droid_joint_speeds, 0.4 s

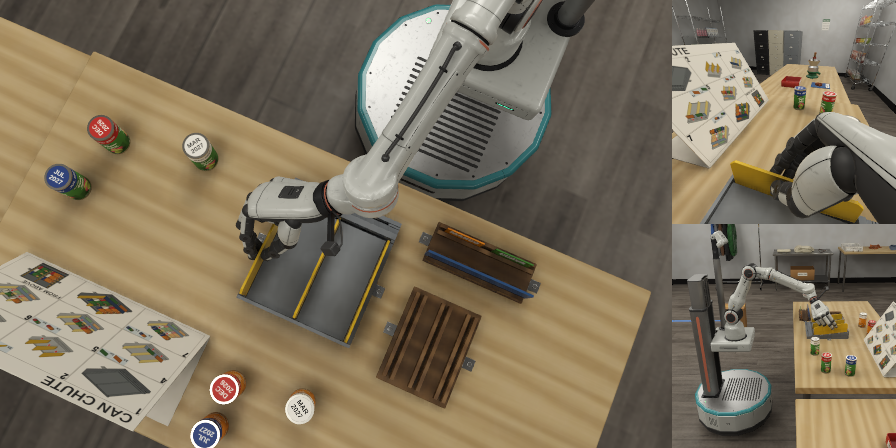R joints 10 19 92 -69 51 113, 757 -249 90, 56 -7 -83, -3 -100 6, 0, tips 22 54 176, 33 75 178, 10 75 178, -14 60 80, -31 59 72. Torso joints 338. Base. Camera 824 -67 1220, -15 -6 -99, -40 91 1

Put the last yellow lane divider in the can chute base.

[0.00, 0.03, 0.03, -0.04, -0.04, 0.08, 1.00, 0.000, 0.000, 0.000, 0.000, 0.000, 0.000, 0.000, 0.000, 0.000, 0.000, 0.000, 0.000, 0.000, 0.000, 0.000, 0.000, 0.000, 0.000, 0.000]
